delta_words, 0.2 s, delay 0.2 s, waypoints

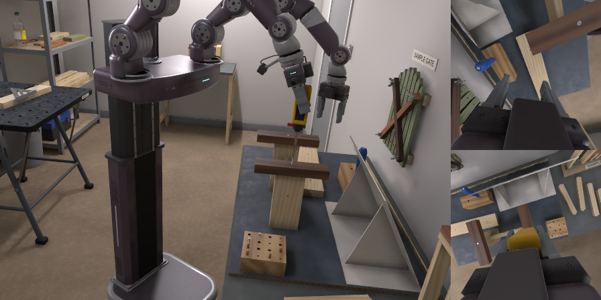R 240 311 1033, 38 92 -8, -21 0 -98, 46. L 405 437 1332, -1 100 -2, -77 0 64, 66. Base. Camera 1572, 2 41 91, 100 -6 0

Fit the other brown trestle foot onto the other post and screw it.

R left 1 down 15 away 1 close 10 L near 1 B500500500
